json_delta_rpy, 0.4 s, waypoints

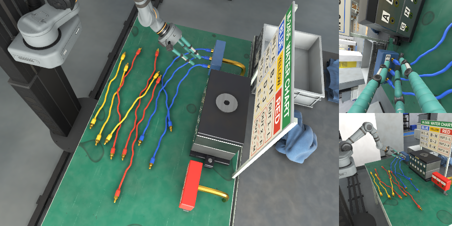R 699 188 146, 79 -4 -61, -36 -84 -40, 36. Base. Camera 717 -647 1081, -6 48 -88, 97 23 6

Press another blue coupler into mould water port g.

{"arm": {"position": {"x": -14.9, "y": -74.4, "z": -9.6}, "rotation": {"roll": -0.5, "pitch": -2.3, "yaw": -15.6}, "grip": 0.26}}
